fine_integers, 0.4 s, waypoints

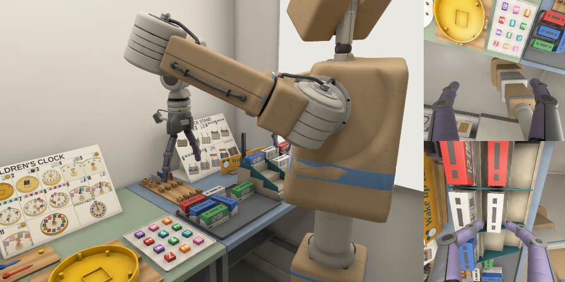R 328 -567 175, 7 1 -100, -96 28 -6, 41, tips 0 -29 146, 0 28 146. L 368 179 339, 0 0 -100, 0 -100 0, 126, tips 0 75 146, 0 -74 147. Base. Camera -98 811 636, 49 -83 -29, -87 -50 -3
32828,-56674,17550,-18528,24616,-540,4104,0,-2919,14620,0,2845,14636,36761,17932,33866,-31400,-4,37,12610,0,7457,14601,0,-7407,14654,0,0,0

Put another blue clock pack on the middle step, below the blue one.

32840,-56802,17476,-18531,24620,-535,4101,0,-2933,14619,0,2815,14628,36747,17810,33893,-31379,-6,31,12610,0,7458,14601,0,-7407,14654,300,2337,1
